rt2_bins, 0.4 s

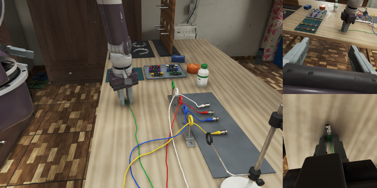R 486 -81 14, 8 2 -100, 88 -46 6, 21. L 302 211 175, 73 -60 -32, -66 -74 -11, 94. Camera 1 -507 423, 70 51 -51, 58 -81 -1

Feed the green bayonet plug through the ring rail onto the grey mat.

0 128 128 129 128 128 130 255 128 128 128 128 128 128 0
